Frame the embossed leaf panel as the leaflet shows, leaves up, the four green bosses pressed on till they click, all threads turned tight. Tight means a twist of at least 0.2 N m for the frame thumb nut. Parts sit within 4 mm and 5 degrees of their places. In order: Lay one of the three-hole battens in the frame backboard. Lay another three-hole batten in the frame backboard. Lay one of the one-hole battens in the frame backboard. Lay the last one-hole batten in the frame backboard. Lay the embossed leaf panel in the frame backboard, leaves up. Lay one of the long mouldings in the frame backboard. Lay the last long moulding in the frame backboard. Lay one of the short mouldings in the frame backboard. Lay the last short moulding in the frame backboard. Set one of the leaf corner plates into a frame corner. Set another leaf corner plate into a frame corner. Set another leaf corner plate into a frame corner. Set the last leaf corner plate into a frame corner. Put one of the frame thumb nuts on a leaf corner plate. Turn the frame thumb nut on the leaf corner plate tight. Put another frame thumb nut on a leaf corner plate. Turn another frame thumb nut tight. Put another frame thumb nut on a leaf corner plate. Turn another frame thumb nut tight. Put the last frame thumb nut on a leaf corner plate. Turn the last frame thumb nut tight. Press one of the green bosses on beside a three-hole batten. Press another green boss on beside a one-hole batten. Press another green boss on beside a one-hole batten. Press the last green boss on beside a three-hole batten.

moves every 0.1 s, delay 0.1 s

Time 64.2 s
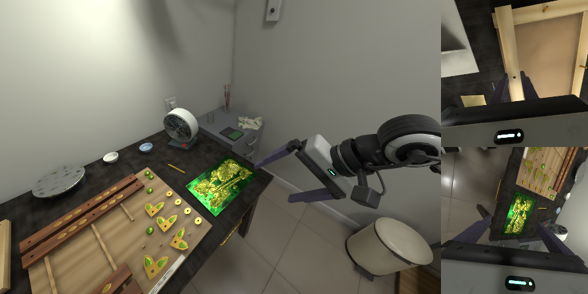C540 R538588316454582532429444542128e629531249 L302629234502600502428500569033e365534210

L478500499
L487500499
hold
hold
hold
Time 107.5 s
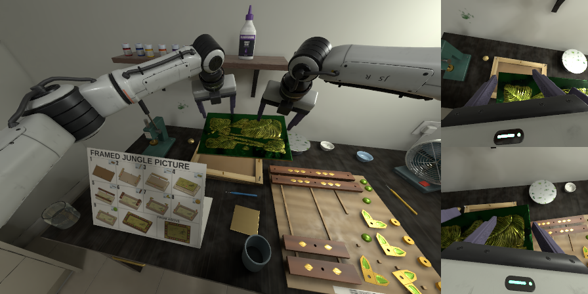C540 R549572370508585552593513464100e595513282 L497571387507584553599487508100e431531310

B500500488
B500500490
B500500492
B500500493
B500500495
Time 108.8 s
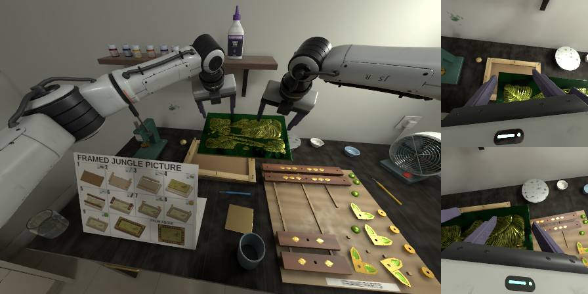C540 R549572370508585552593513464100e596513281 L497571387507584553599486508100e431531311

R475514508 L510516500
R472520511 L507522502
R469528514 L503530505
R466534516 L501537507
R464537518 L499540509
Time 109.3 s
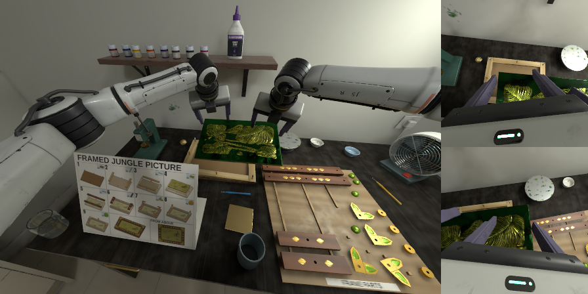C540 R543585375508585552593513464100e588521287 L492584392508584553599486507100e427539311

R464538518 L499541510499501496500
R464538517 L499541509
R464538517 L499541509
R464538517 L499540510
R464539517 L499540510
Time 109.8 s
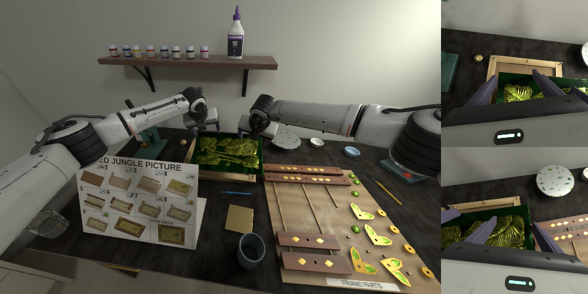C540 R534606383508585551593513464099e577533293 L482606400508585553599486508100e425548309

R465539516 L501541509
R467537514 L503540508
R472532509 L508535504
R477526505 L513528500
R480515502502497505500 L517514498
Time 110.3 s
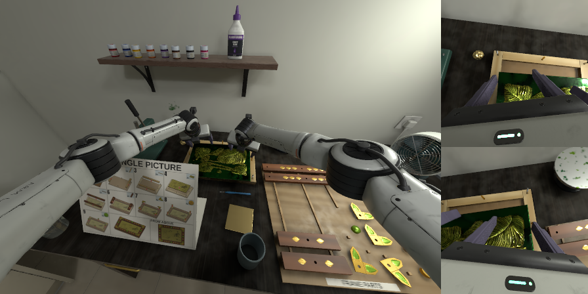C540 R526630391508585552593513465099e556552294 L474630407507585552599487508099e432560308

R481504501 L518503496
hold
hold
hold
Le503494503
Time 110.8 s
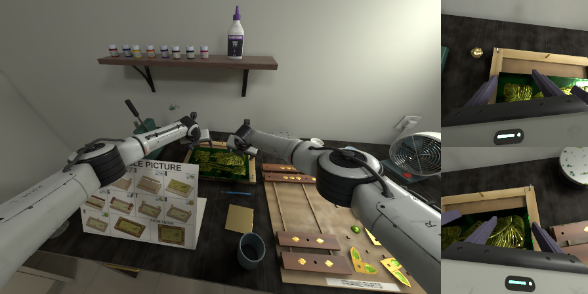C540 R525633391507585552593514466099e556553294 L473633407507585553599487508099e432561308

Le502491503
Le503490504
L520497496e504488504
Le505487504
Le505488503
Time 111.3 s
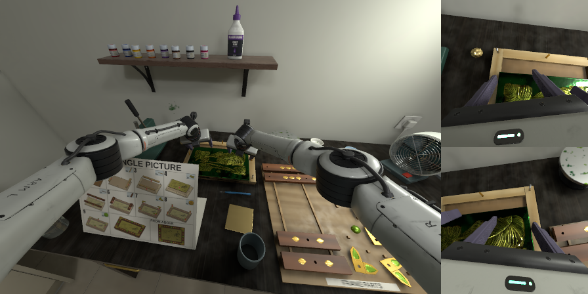C540 R525633391507585552593514466099e556553294 L473633407507585553599487508099e432554309

Le505489503
L519498495
hold
hold
R482493499 L519493494
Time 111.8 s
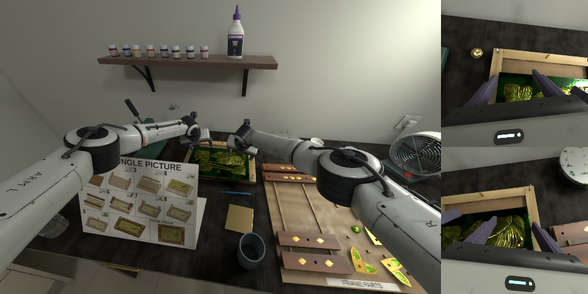C540 R526632391507585552593513466099e556552294 L473632407507585553599487508099e433551310

R482489496501499505500 L519489492
R481490492 L518491488
R481494489501499504500 L517496484499502495500
R481497488 L517498483
R481497489501499505500e507492501 L517497485
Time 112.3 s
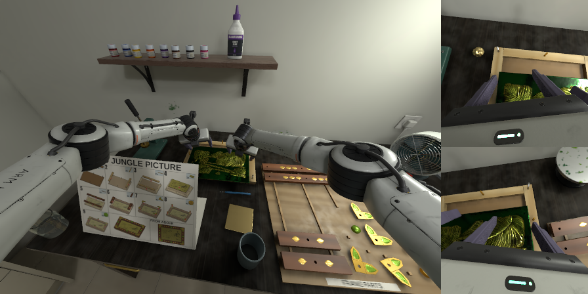C540 R525630387508585552593513464099e562549294 L473630403507584553599487507099e426548310

R482497493 L518498488
hold
hold
L519498495
B501500500
B510500500
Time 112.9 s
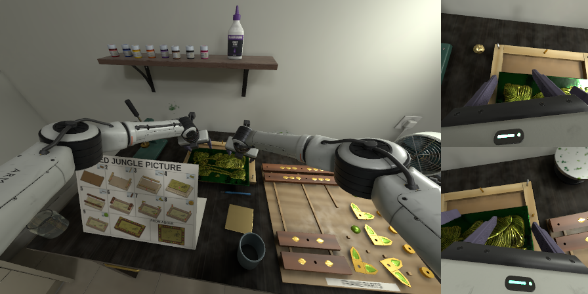C540 R525630385508585552592513464099e563547294 L473630402507584553599487507099e425547310

B524500500
R483499502 B537500500
B541500499
B535500499
B519500500
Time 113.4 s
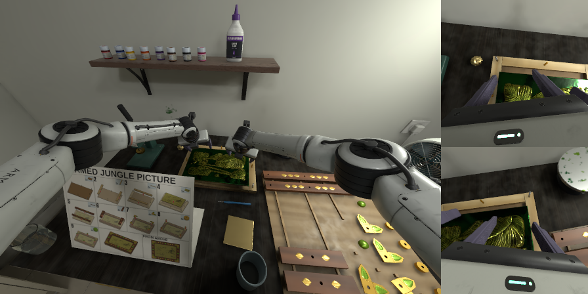C540 R525630384509585552592513464099e563547295 L473630401507585553599487507099e425547311

hold
hold
hold
hold
hold
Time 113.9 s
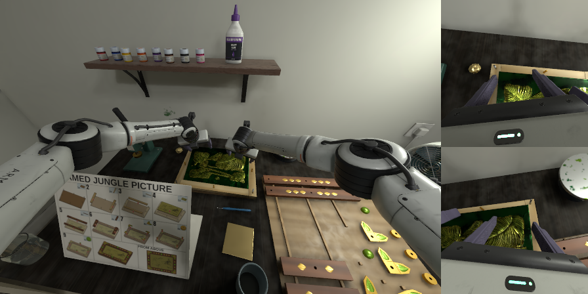C540 R525630385508585552592513464099e563547294 L473630402508584553599487506099e425547310

hold
hold
hold
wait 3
R482502502 L518501494
R482507502 L518504493
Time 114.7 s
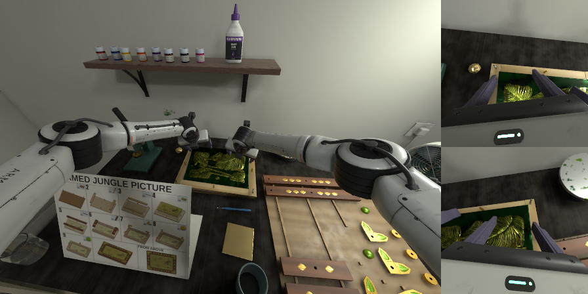C540 R525630385508585552592513464099e563547294 L473630402508584553599487507099e425547310

R482507501 L518507494
R482504501 L519508495
R482503501 L519507495
R482503501 L519506495
R482502501 L519506494
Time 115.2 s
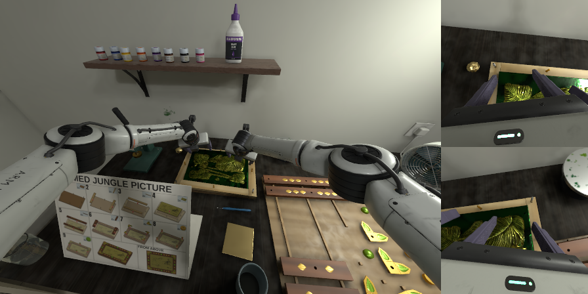C540 R524635385508585552592513464099e561551294 L473634401507584553599487507099e426550309

R482501500 L519505494
R482500500 L519503494
R483500500 L518502495
R487499500501498504500 L514501496498500496500
R491499499501498503500 L510500497
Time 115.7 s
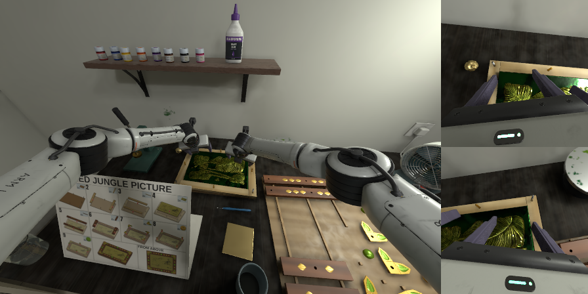C540 R524637385508585552592513464099e560552294 L472636401507584553599487507099e426551309

R494499499500498502500 L507500498499499497500
R497499500 L504500499499499498500
R498499500 L503500499499499499500
R499500500500500501500 L502499499
R499500500500500500510 L502499499500500500510
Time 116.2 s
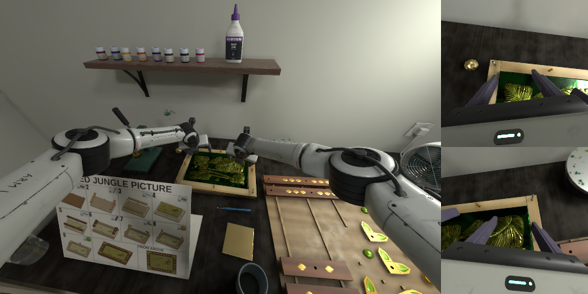C540 R525637385507585552593514465096e562552294 L472637402507585552599487509097e427552309

R500500500 L501500500
R502500500 L499499500
R505500500 L497499500500499500494
L497500500
R502501500500500500490
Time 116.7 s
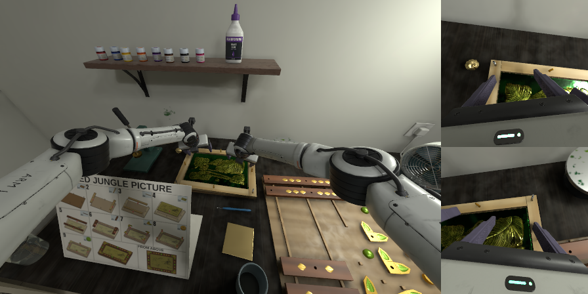C540 R526637385507585552593514466106e563552294 L472637402507585552599487509107e427552309

hold
hold
hold
hold
hold
R501487500 L500487501500500500460
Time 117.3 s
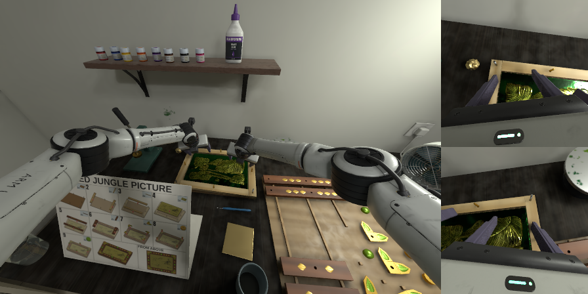C540 R526637384507585552593514466096e563552294 L471637402506585552599487509096e427552309

R501473500 L500473501
R500460500 L500460500
R499455500 L500456499e490474501
R500458500 L499459500e492475500
R500467500 L500468500
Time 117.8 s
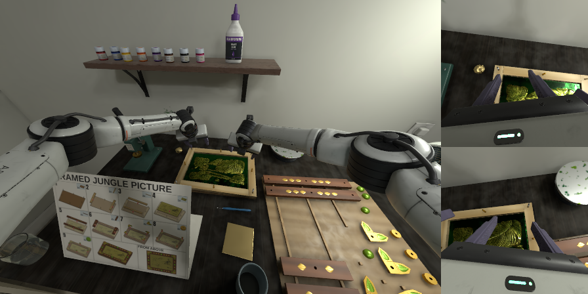C540 R526619385507585552593514466096e569540294 L471619402507585553599487509057e422540310

R499482500 L500483500
R499495500 L500495500499500500500
hold
hold
hold
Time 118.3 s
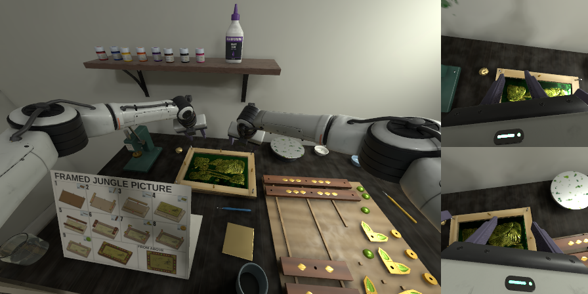C540 R526612384507585552593514466096e569537294 L471612402506585552599487509056e421538309

hold
B495500500
B483500500
B468500500
B460500500
B461500500
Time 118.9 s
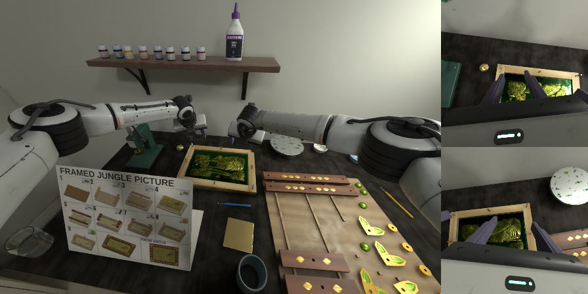C540 R526612384507585552593514466096e569537292 L471612402506585551599487509056e421538307

B472500500
hold
R501502502
hold
hold
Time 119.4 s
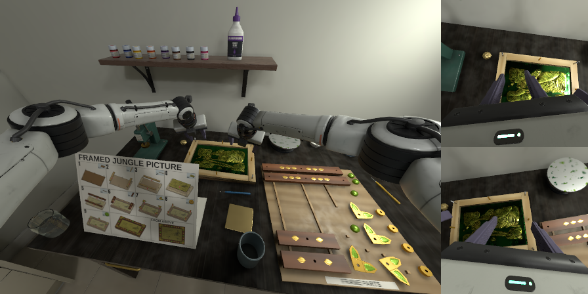C540 R526612384507585552593514466096e569537294 L471612402507585552599487509056e421538309

hold
hold
hold
hold
hold
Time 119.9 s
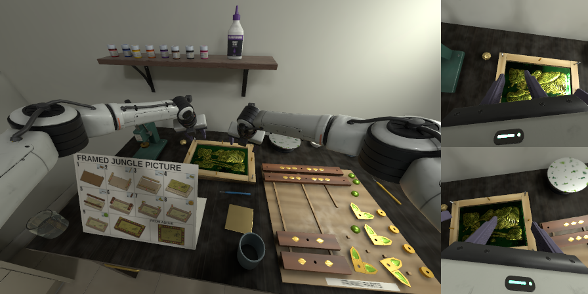C540 R526612384507585552593514466096e569537294 L471612402507585552599487509056e421538309

B500500498
B500500492
B500500483
B500500474
R502500500 L502500500 B500500467
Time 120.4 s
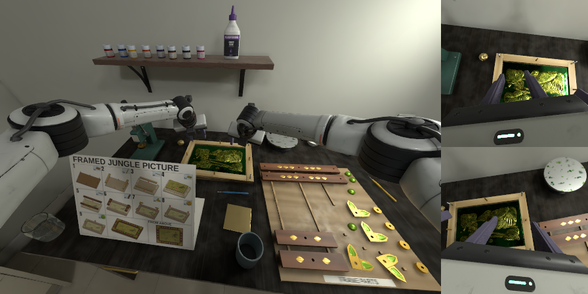C540 R526612384507585552593514466096e570537294 L471612402507585552599487509056e422538310

B500500460
B500500452
B500500445
R501500500 L501500500 B500500440
B500500435
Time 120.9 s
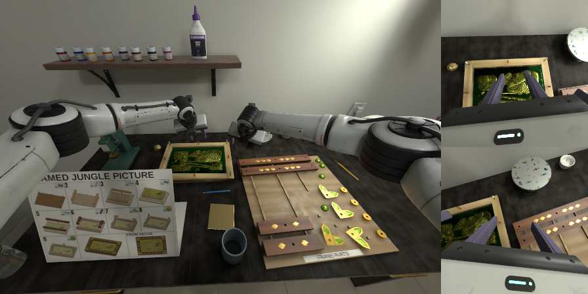C540 R526612384507585552593514466096e572537292 L472612402507585552599487509056e424538311

B500500431
B500500427
R501500499 B500500423
L501499500 B500500421
B500500420
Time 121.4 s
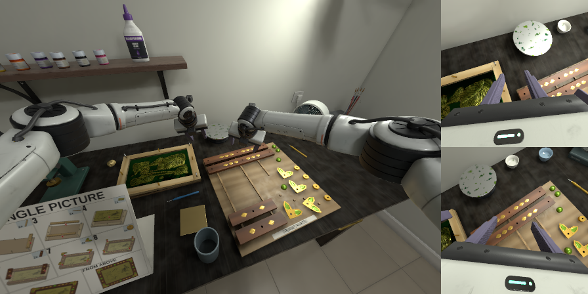C540 R527612384506585552593514466096e573537292 L472612402506585551599487509056e425538312

B500500420
L500500500 B500500421
B499500422
B499500424
B500500427
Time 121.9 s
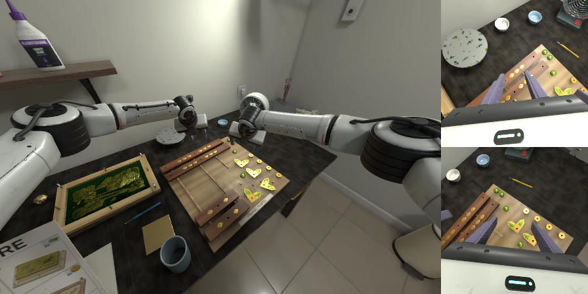C540 R527612384506585552593514466096e570537294 L472612402506585551599487509056e422538310

B500500432
L499500500 B500500437
R499500500 B500500442
B500500447
B500500454
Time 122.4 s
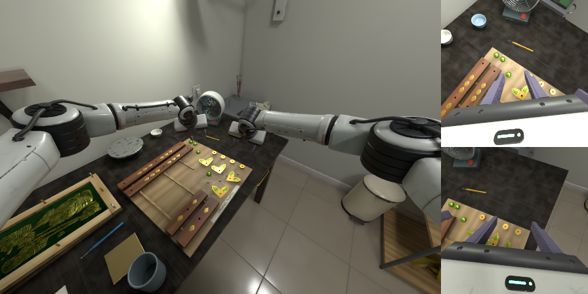C540 R527612384506585552593514466096e570537294 L472612402506585552599487509056e422538310

L499500500 B500500461
R499499500 B500500469
L499500500 B500500477
L499500500 B500500485
R498500501 L498500500
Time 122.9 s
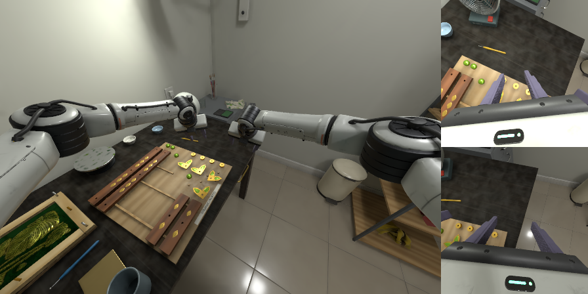C540 R526612384506585552593514466096e570537294 L472612402506585552599487509056e422538310

hold
hold
hold
hold
B502500497
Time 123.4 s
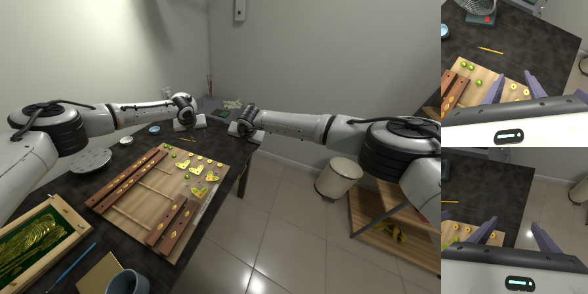C540 R526612385507585552593514466096e569537294 L471612402507585552599487509056e421538309

B508500487
B519500471
R502501501 L502501501 B529499455
R503502502 L503502502 B537498443
B541497437
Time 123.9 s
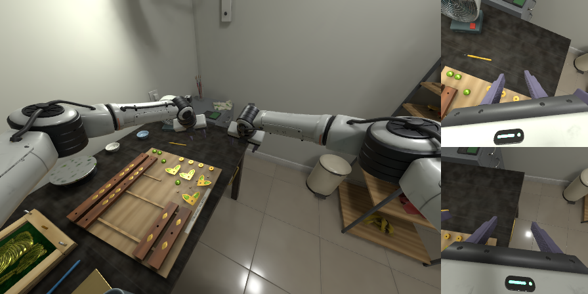C540 R526612385507585552593514466096e572537295 L472612402507585552599487509056e424538314

B541498436
B538498440
B533498449
B525499462
B514500477
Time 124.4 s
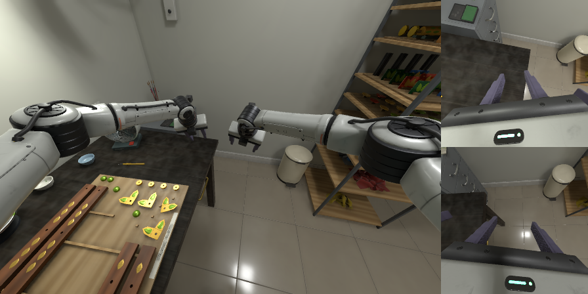C540 R526612385506585552593514466096e570537294 L472612402506586551599487509056e423538311

R498499499 L498498499
R497498498 L497498498
L498499499
hold
R501501501
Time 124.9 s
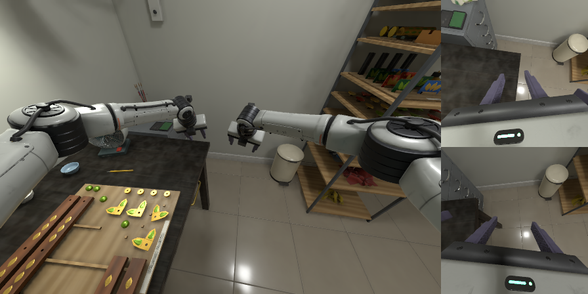C540 R526612385506585552593514466096e569537295 L471612402506585552599487509056e421538310

hold
hold
hold
B497500500
B487500499
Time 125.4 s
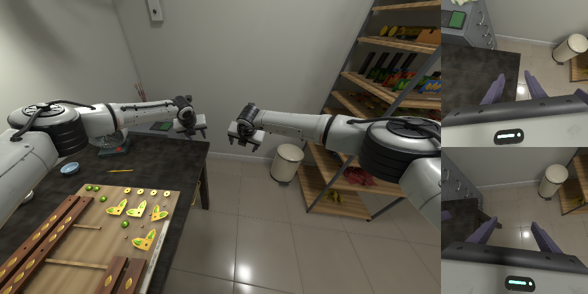C540 R526612384507585552593514466096e569537294 L471612402507585552599487509056e421538309

B472500498
B458500497
B450500496
B449500496
B456500497
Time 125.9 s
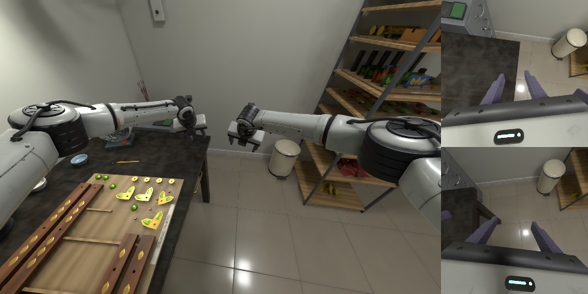C540 R526612385507585552593514466096e569537295 L471612402507585552599487509056e421538310

B468500498
B485500499
hold
hold
hold
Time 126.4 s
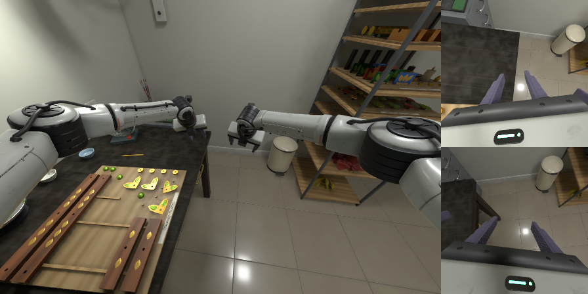C540 R526612385507585552593514466096e569537294 L471612402507585552599487509056e421538309

hold
hold
hold
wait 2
R500501500 L500501500
R500506500e500506500 L500506500e500506500
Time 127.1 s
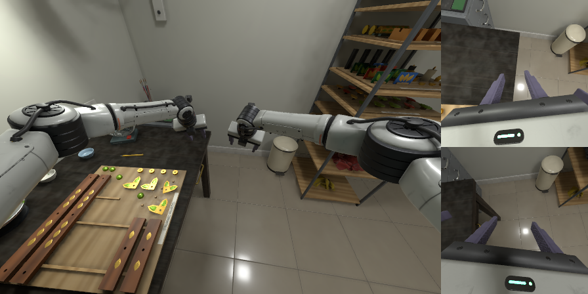C540 R526612385507585552593514466096e569537294 L471612402507585552599487509056e421538310

R500515500e500515500 L500515500e500515500
R500522500e500521500 L500522500e500521500
R500524501e500523500 L500524501e500523500
R500524500e499523500 L500524500e500523500
R500522500e500521500 L500521500e500520500
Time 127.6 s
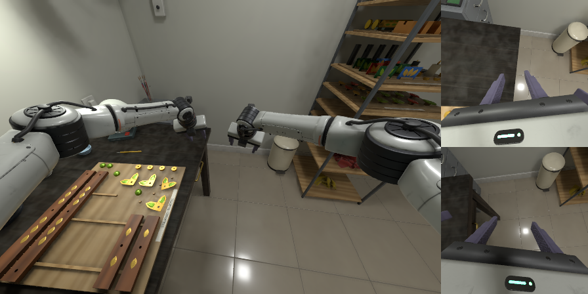C540 R526613385507585552593514466096e569538294 L471613402507585552599487509056e421539309

R500515500e501517500 L500515500e499517500
R500506500e501509500 L500507500e498510499
hold
L500499500
hold
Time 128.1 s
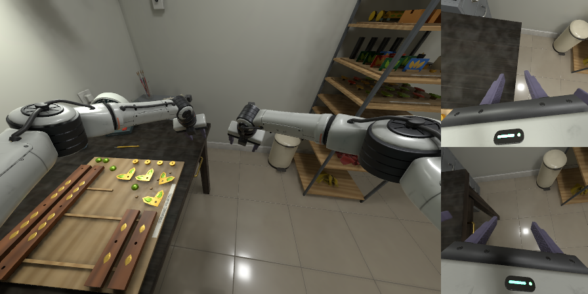C540 R526612385507585552593514466096e569537294 L471612402507585552599487509056e421538310

R500502500
L499500499
L489500493499495500500
L475500486498489500500
L461501477497483500500
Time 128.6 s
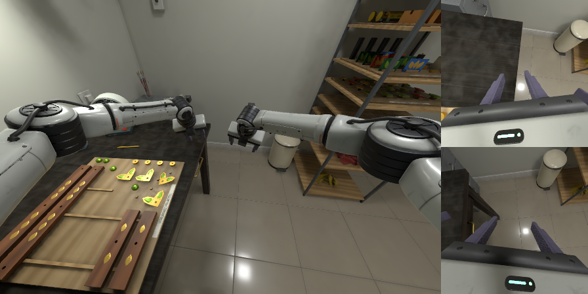C540 R526612385507585552593514466096e569537294 L468612400504586551598487515056e417537308

L451501470495476500500
L447501468494472500500
L448501468494470499500e477491489
L451501468494469498500
L454501469494469498500
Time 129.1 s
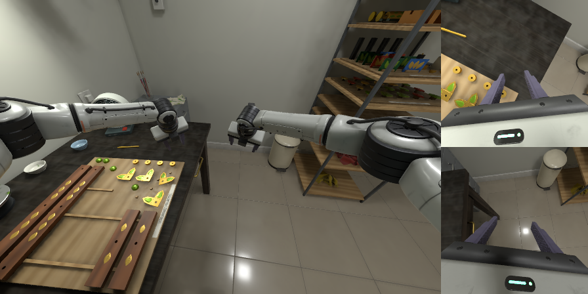C540 R526612385507585552593514466096e569537294 L441613383483590540579488560056e402533302

L456501470494469497500
L458500471495469496500
L459500471496469496500
L461501472496470496500e483497487
L462501473496470496500
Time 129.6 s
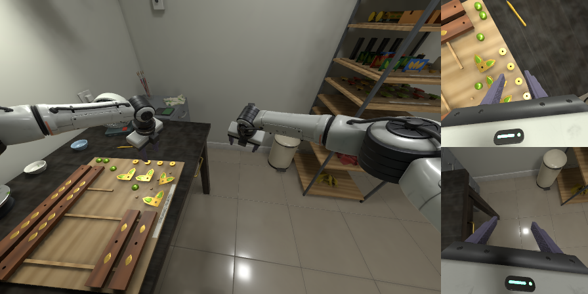C540 R526612385507585552593514466096e569537294 L417613367472594518531491595056e391533295

L463500474497469495500
L463501473498469494500
L463501473499470495500
L463500474499470495500
L464500475500470494500
